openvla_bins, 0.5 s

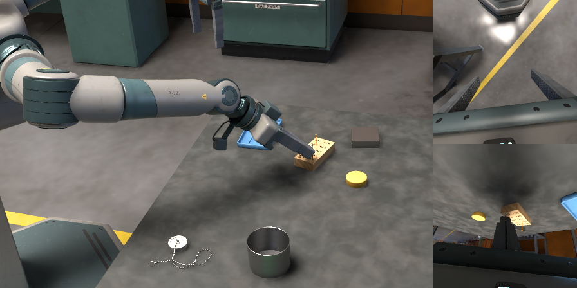R 201 16 1496, 76 43 49, -25 -50 83, 1. L -25 -318 1978, 8 84 54, -48 -44 76, 128. Camera 887, -9 -84 -54

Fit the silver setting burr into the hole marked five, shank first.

128 130 129 128 128 128 0 128 128 128 128 128 128 255
